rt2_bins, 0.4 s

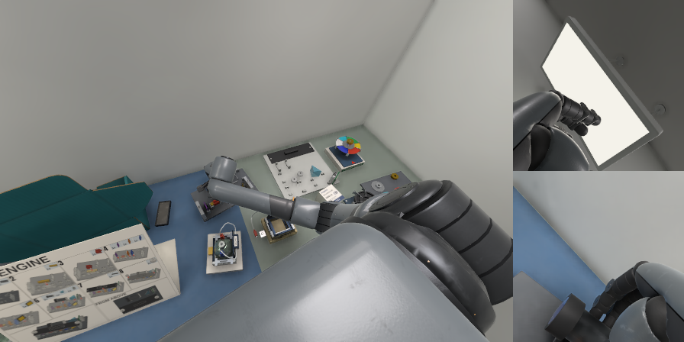R 570 -104 907, -1 -1 -100, 100 6 -1, 27, tips 17 25 123, 25 69 125, 6 68 125, -13 42 57. L 369 298 1714, 26 -60 76, -39 -78 -48, 96, tips 17 13 122, 29 -106 123, 6 -107 125, -18 -107 121. Base. Head -30 54. Camera 114 -37 1576, 51 -29 -81, -50 -87 0

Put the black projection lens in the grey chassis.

0 128 128 121 128 128 128 222 128 128 128 128 128 128 128 128 128 128 128 128 128 128 128 128 128 128 0 128 128 128 128 128 128 128 128 128 128 128 128 128 128 128 128 128
